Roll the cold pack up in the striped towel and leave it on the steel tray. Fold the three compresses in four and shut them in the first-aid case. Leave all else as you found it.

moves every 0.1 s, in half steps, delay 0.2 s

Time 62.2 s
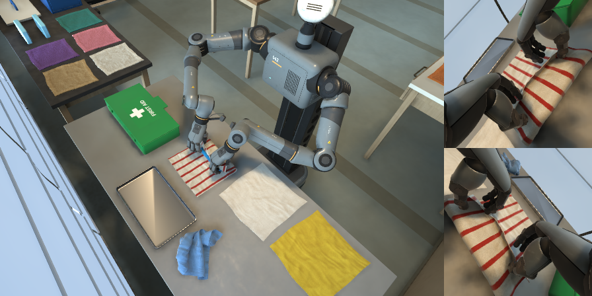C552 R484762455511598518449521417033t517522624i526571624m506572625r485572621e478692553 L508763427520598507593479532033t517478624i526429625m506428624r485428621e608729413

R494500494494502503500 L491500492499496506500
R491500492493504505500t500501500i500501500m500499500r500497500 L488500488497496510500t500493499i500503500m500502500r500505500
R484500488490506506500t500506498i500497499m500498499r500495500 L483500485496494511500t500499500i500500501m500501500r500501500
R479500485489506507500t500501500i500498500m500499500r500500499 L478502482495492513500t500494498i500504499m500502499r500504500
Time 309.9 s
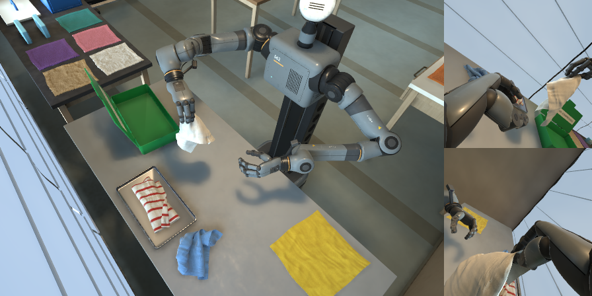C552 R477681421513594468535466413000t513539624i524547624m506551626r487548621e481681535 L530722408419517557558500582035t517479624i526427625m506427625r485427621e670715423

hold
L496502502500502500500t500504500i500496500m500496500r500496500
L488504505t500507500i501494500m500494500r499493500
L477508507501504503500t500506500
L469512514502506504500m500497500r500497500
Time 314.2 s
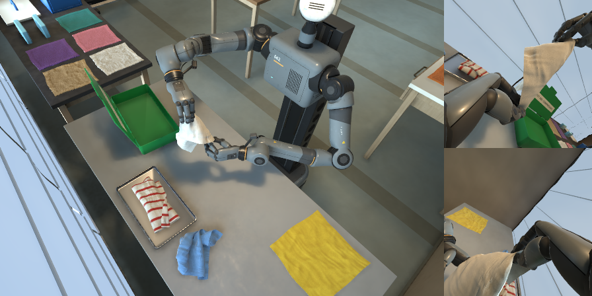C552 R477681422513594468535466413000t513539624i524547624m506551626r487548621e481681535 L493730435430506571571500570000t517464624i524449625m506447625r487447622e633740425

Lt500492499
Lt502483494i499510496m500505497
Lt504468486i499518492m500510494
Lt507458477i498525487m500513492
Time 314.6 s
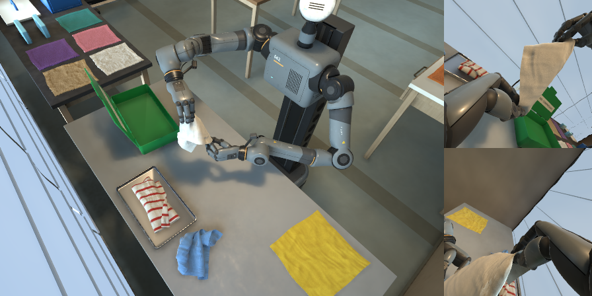C552 R477681422513594468535466413000t513539624i524547624m506551626r487548621e481681535 L493730435430506571571500570000t516463625i524450625m506451626r487452621e633740425

Li498523488
Lt508461479
hold
hold
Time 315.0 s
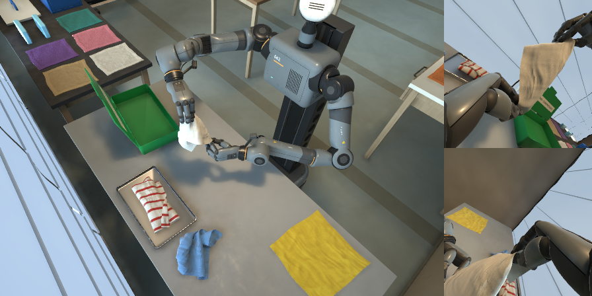C552 R477681422513594468535466413000t513539624i524547624m506551626r487548621e481681535 L493730435430506571571500570000t514460624i524452624m506451625r487452620e633740425

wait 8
R499500502500502500500 L501498498
R498502503 L502496497497500498500
R496504507500506500500 L505490491492500498500
R496504511500508500500 L508486486489500496500
R494506515500512500500 L511482481483500493500
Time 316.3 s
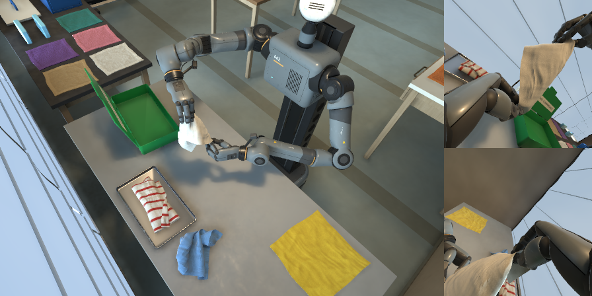C552 R477682422512594468534466412000t513539624i524548624m506551626r487548621e481681537 L494729434430508571571501570000t514460624i524452624m506451625r487452620e634739424

R491510516500514500500e493498531 L513478478479500492500
R489512519500516500500 L515474474477498491500e515452462
R490512522500520500500 L516472472476498490500e516444461
R490512522500520500500 L516470472474500489500e513440461
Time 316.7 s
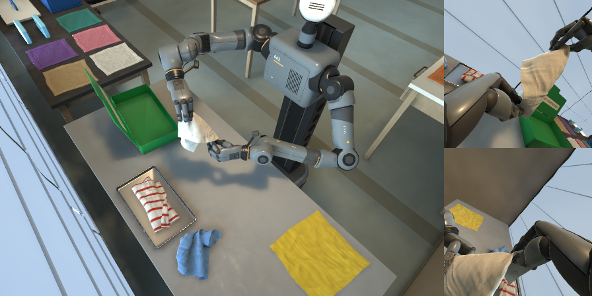C552 R475684425509594467525466409000t514539624i524548624m506551625r487548621e480681543 L496725429430520569571507570000t514460624i524452624m506451625r487452620e636731417

R490514522500520500500 L514470471474500489500e511440465
R491512520500520500500 L513468473474498489500e512438468
R491516520500520500500 L512470475474498489500e510438471
R492516518500520500500 L511468477474500489500
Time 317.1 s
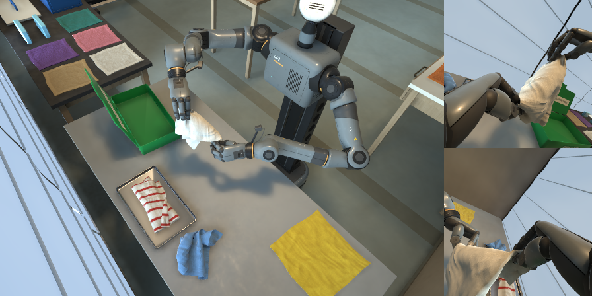C552 R472687430503594466509466406000t514539624i524548624m506550625r487548621e479682552 L500719422432540561571516569000t514460624i524452624m506451625r487452620e639718409

R493514517500520500500 L509466477474500489500
R495514516500520500500 L507464481474498489500
R497516512501520498500 L506464482472498488500
R496518511501520491500 L503462483469494489500
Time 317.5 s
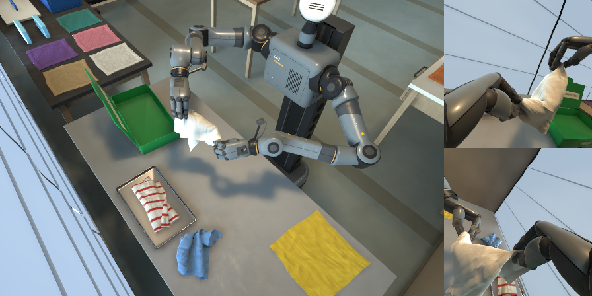C552 R471689434499594466497466406000t514539624i524548624m506550625r487548621e479683558 L502713417435555552572522566000t514460624i524452624m506451625r487452620e640704404

R497518510499520486500 L501460487467490490500
R498520511499520481500 L499460490467486490500
R499522509499520481500 L498458492467486490500
R501520505499520481500 L494456494467486490500
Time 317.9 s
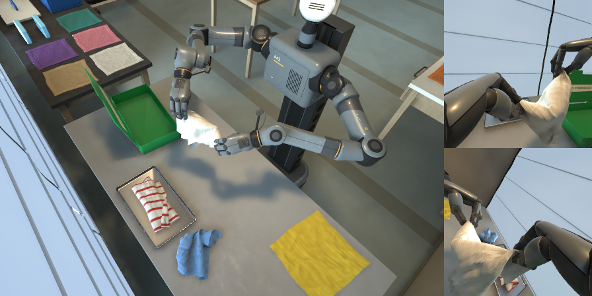C552 R470694436502594466477467408000t514539624i524549624m506550625r487548621e479685561 L503704412438572531570533564000t514459624i524452624m506451625r487452620e638697402

R504522505499520481500 L493456496465488489500
R504522505499520481500 L492456498465488489500
R504522505499520481500 L491456499467486490500
R507522504499520481500 L491456499467486490500
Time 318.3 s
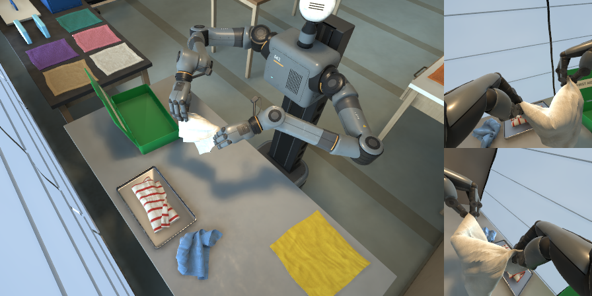C552 R471698437509593465461471413000t515539624i524549624m506550625r487548621e479688563 L502695410442581509567542561000t514459624i524452624m506451625r487452620e630692400

R508522502499520481500 L489456498467488490500
R508522502500518484500 L488458500469488489500e453468498
R506518501499516486500 L490464501473488491500
R504516500500514488500 L493470500476490493500
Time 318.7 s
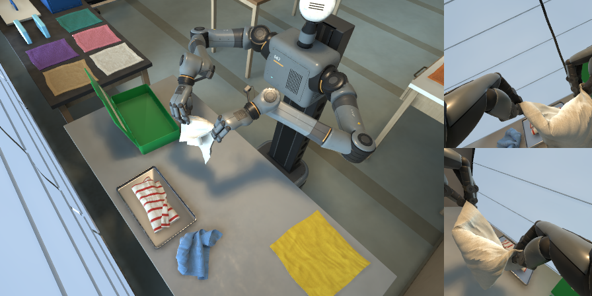C552 R473703438517591462445477420000t515539624i524549624m506550626r487548621e480691564 L500686409448584483565551556000t514459624i524452624m506451625r487452620e620686399

R504512500499510490500 L493478500482494494500
R504508500500506493500 L496484500489496496500
R502504501500504496500 L497490501494498499500
hold
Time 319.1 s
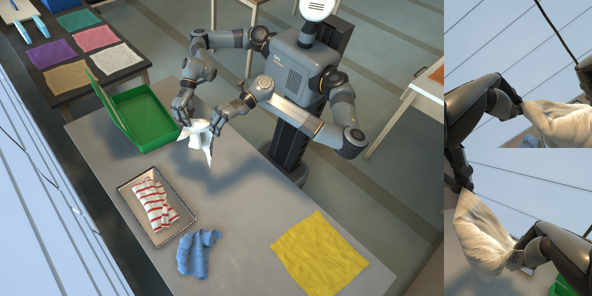C552 R474706438521589460436482425000t515539624i524549624m506550626r487548621e480693564 L498680409455582466564557552000t514459624i524452624m506451625r487452620e614682399

L500500500498500499500
hold
hold
hold
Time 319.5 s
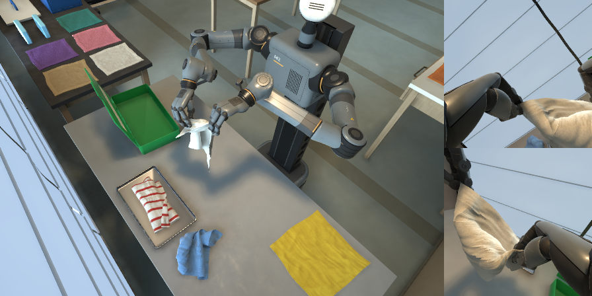C552 R474706438522589460435483426000t515539624i524549624m506550626r487548621e480693564 L498679409455582464564557551000t514459624i524452624m506451625r487452620e613682399

hold
hold
Rt507537480i498479489m500487493
Rt505522489i499492496m500498497r499509501
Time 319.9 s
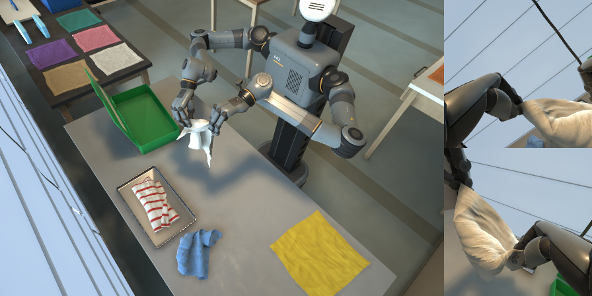C552 R474706438522589460435483426000t515539624i524549624m506550626r487548621e480693564 L498679409455582464564557551000t514459624i524452624m506451625r487452620e613682399

Rt502494498i502516502m500520501r498525502
Rt502476500i503530501m500531501r498527501
Rt503471501i503529499m500526499r498523499
Rt501477501
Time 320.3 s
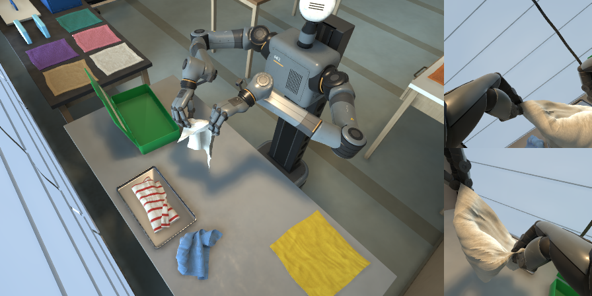C552 R474706438522589460435483426026t517528623i525569626m506572627r485572623e480693564 L498679409455582464564557551000t514459624i524452624m506451625r487452620e613682399

Rt500491500i501507499
Ri500501500m500501500r500502499
hold
hold
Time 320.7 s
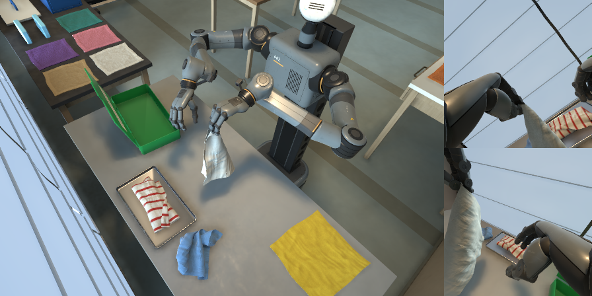C552 R474706438522589460435483426051t517513624i527580624m506580624r484580621e480693564 L498679409455582464564557551000t514459624i524452624m506451625r487452620e613682399

hold
hold
hold
hold
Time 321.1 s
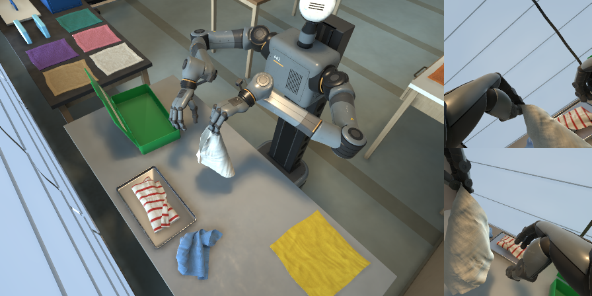C552 R474706438522589460435483426051t517513624i527580624m506580625r484580621e480693564 L498679409455582464564557551000t514459624i524452624m506451625r487452620e613682399

hold
hold
hold
hold
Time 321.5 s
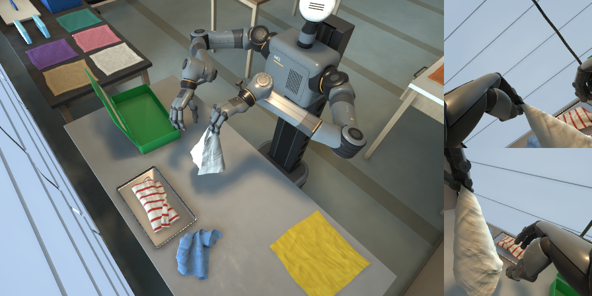C552 R474706438522589460435483426051t517513624i527580624m506580625r484580621e480693564 L498679409455582464564557551000t514459624i524452624m506451625r487452620e613682399

hold
R497498505499500497500
R493496512497500494500
R487494522494500490500
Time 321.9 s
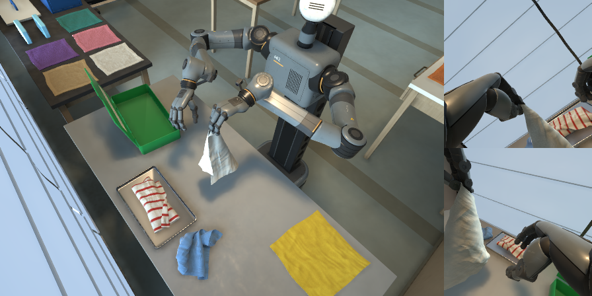C552 R473706439523589460435483426051t517513624i527580624m506580625r484580621e480693564 L498679409455582464564557551000t514459624i524452624m506451625r487452620e613682399

R481492533491500483500
R476494541490500478500
R473494542486500476500
R478498533485502475500
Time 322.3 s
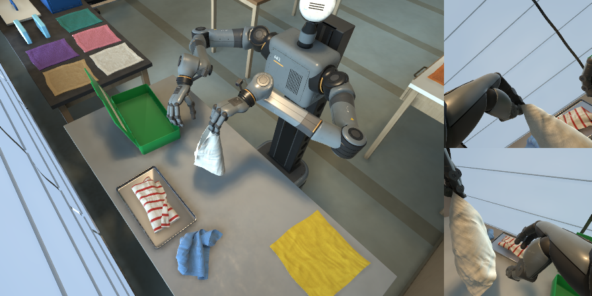C552 R469705446534582454433487427051t517513624i527580624m506580625r484580621e481693572 L498679409455582464564557551000t514459624i524452624m506451625r487452620e613682399

R485504526483502474500
R491510520483502474500
R493516517482504475500e512510530
R494524518482506475500e516518532
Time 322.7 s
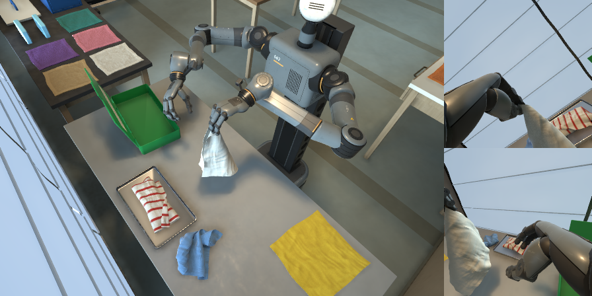C552 R467705451547569445430491429051t517513624i527580624m506580625r484580621e484695581 L498679409455582464564557551000t514459624i524452624m506451625r487452620e613682399

R495530516482506475500e516524528 L502498501
R497538512482504475500
R498544511482504475500
R499550509482504475500
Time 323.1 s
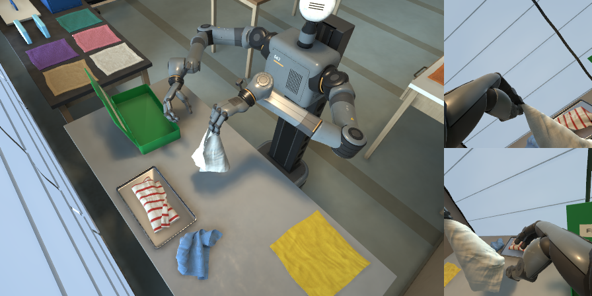C552 R466712454556549433425495434051t517513624i527580624m506580625r484580621e487700587 L498679409455582464564557551000t514459624i524452624m506451625r487452620e613682399

R500550507481506477500
R501548505483506481500
R502540504489504484500
R503528502493502489500
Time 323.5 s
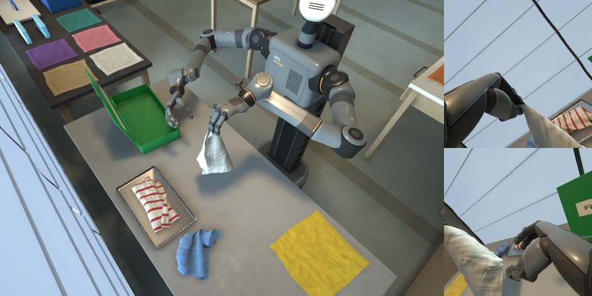C552 R466720455559532426423498437051t517513624i527580624m506580625r484580621e492710589 L498679409455582464564557551000t514459624i524452624m506451625r487452620e613682399

R502516501496500495500
R502506501498500499500
L500500500
R500500500
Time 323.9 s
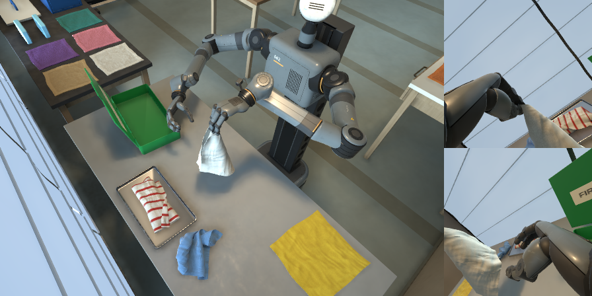C552 R467724455560526425422500438051t517513624i527580624m506580625r484580621e494714589 L498679409455582464564557551000t514459624i524452624m506451625r487452620e613682399

hold
hold
hold
hold
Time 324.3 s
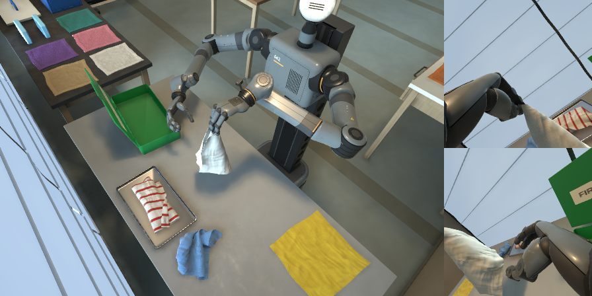C552 R467724455560526425422500438051t517513624i527580624m506580625r484580621e494714589 L498679409455582464564557551000t514459624i524452624m506451625r487452620e613682399

hold
hold
hold
hold
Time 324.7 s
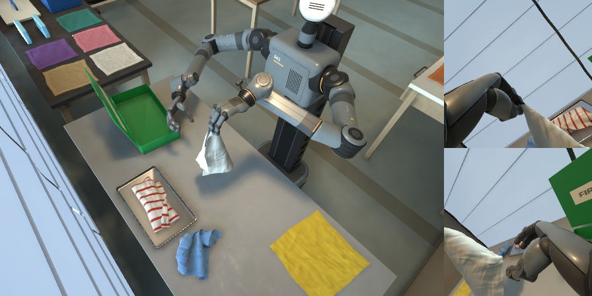C552 R467724455560526425422500438051t517513624i527580624m506580625r484580621e494714589 L498679409455582464564557551000t514459624i524452624m506451625r487452620e613682399

hold
hold
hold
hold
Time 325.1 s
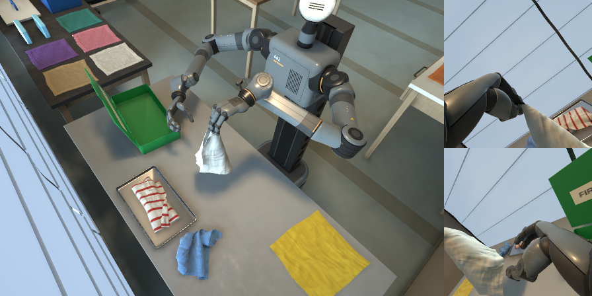C552 R467724455560526425422500438051t517513624i527580624m506580625r484580621e493714589 L498679409455582464564557551000t514459624i524452624m506451625r487452620e613682399

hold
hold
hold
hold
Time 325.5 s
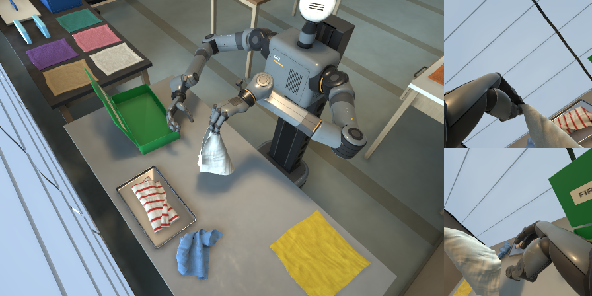C552 R467724455560526425422500438051t517513624i527580624m506580625r484580621e493714589 L498679409455582464564557551000t514459624i524452624m506451625r487452620e613682399

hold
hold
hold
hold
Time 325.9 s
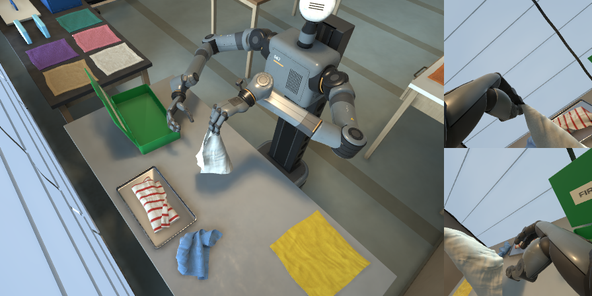C552 R467724455560526425422500438051t517513624i527580624m506580625r484580621e493714589 L498679409455582464564557551000t514459624i524452624m506451625r487452620e613682399

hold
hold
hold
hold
